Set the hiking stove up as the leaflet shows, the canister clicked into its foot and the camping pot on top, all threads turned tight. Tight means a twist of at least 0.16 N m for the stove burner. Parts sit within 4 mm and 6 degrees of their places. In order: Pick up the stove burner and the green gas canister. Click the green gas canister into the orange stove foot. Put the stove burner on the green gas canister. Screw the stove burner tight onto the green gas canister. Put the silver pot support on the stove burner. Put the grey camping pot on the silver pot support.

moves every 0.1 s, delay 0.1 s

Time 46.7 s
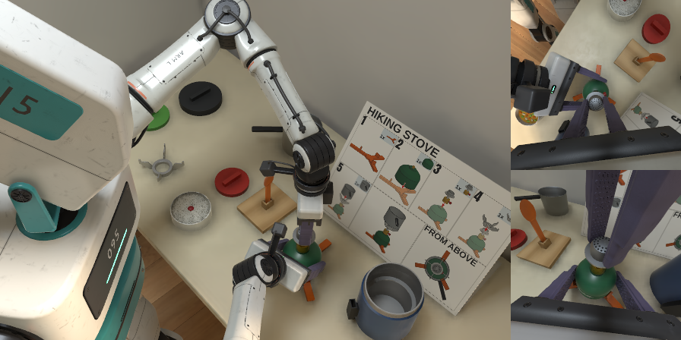C551 R524788420544569557579500439088e481715312 L523763418500600500517500599034e484667475

L501500500500550500500
L500500500500530500500
L501500500500510500500
hold
hold
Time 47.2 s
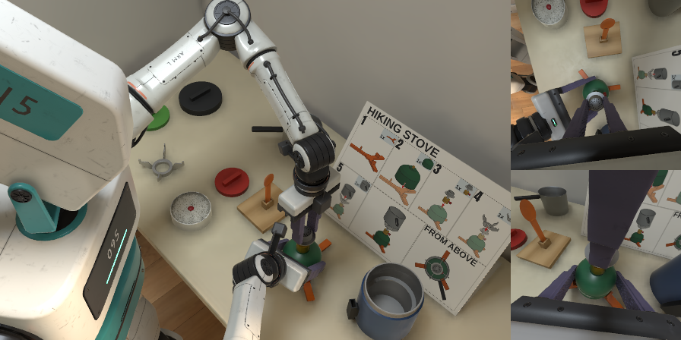C551 R524788420544570557579500439088e481715312 L523763417500600500576500565034e485668476

L501500500500501500510
L501500500500502500500
L501500500500502500500
L500500500500497500500
L500500500500477500500
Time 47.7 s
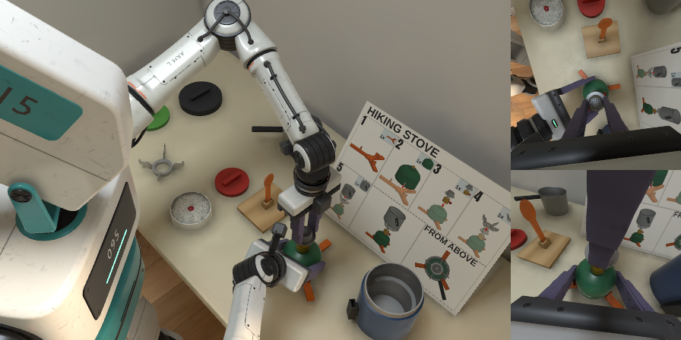C551 R524788420544570557579500439088e481715312 L523763417500600500577500564044e485668476

L500500500500456500500
L500500500500448500500
L500501501500447500500
L500501501500446500500
L500500500500446500500
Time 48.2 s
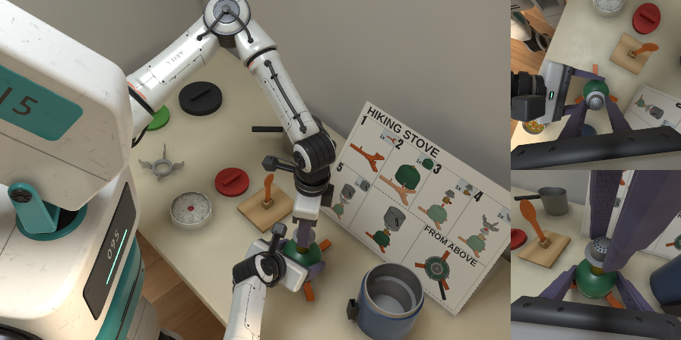C551 R524788420544570557579500439088e481715312 L523763418500600500512500599044e484665474

L500500500500446500500
L500500500500446500500
L500500500500446500500
L500500500500446500500
L500500501500447500500
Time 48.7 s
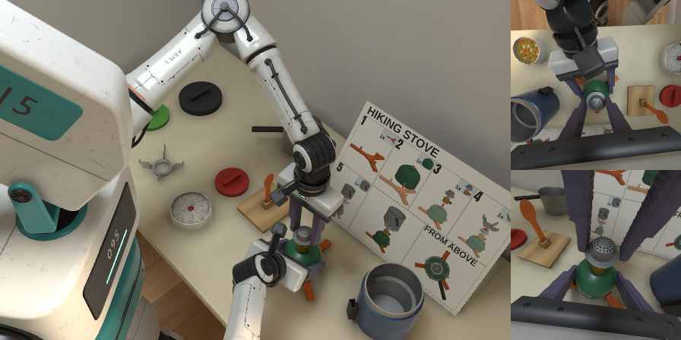C551 R524788420544570557579500439088e481715312 L523763417500600500414500551044e484659470

L500500500500447500500e500495496
L500500500500446500500e501502501
L500500500500446500500
L500501501500447500500e500501500
L500500500500447500500
